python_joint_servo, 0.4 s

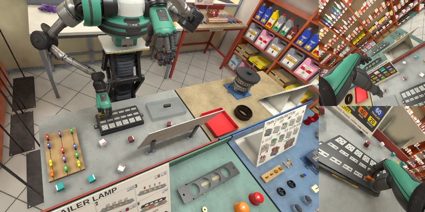R joints -22 48 -26 124 -6 -55 58, 315 -215 52, 4 -1 -100, 100 -4 4, 3, tips 16 37 125, 27 55 125, 8 55 125, -10 43 56, -22 42 51. L joints 97 0 -59 76 52 -108 61, 489 -84 555, 0 0 -100, -100 0 0, 96, tips 15 12 123, 21 -106 124, 4 -106 125, -13 -107 122, -28 -104 102. Torso joints 441. Base. Camera 940 -365 871, -52 43 -74, 45 87 19
right.servo_j([-0.378, 0.840, -0.460, 2.170, -0.102, -0.953, 1.016])
right.gripper.move(0.003)
right.move_thumb(0.016, 0.037, 0.125)
right.move_index(0.027, 0.055, 0.125)
right.move_middle(0.008, 0.055, 0.125)
right.move_ring(-0.010, 0.043, 0.056)
right.move_little(-0.022, 0.042, 0.051)
left.servo_j([1.692, 0.005, -1.029, 1.334, 0.899, -1.890, 1.068])
left.gripper.move(0.096)
left.move_thumb(0.015, 0.012, 0.123)
left.move_index(0.021, -0.106, 0.124)
left.move_middle(0.004, -0.106, 0.125)
left.move_ring(-0.013, -0.107, 0.122)
left.move_little(-0.028, -0.104, 0.102)
torso.move(0.441)
base.move(0.000, 0.000, 0.000)

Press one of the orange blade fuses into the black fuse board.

right.servo_j([-0.373, 0.858, -0.458, 2.195, -0.072, -0.981, 1.010])
right.gripper.move(0.008)
right.move_thumb(0.016, 0.034, 0.125)
right.move_index(0.029, 0.057, 0.124)
right.move_middle(0.008, 0.058, 0.125)
right.move_ring(-0.010, 0.043, 0.055)
right.move_little(-0.021, 0.041, 0.051)
left.servo_j([1.692, 0.007, -1.028, 1.339, 0.900, -1.892, 1.070])
